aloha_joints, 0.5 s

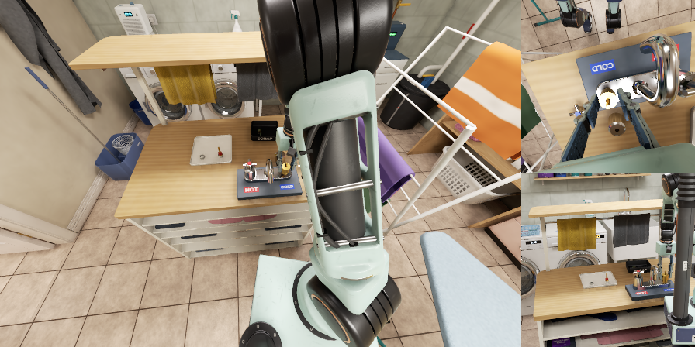R joints -44 30 -36 113 24 45 157, 462 108 89, 0 0 -100, -28 96 0, 41. Torso joints 367. Camera -7 146 645, 60 9 -80, 15 -99 0
[-0.766, 0.515, -0.636, 1.964, 0.420, 0.793, 2.746, 0.30, 0.367]

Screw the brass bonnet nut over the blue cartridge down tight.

[-0.710, 0.496, -0.566, 1.965, 0.370, 0.780, 2.502, 0.34, 0.367]
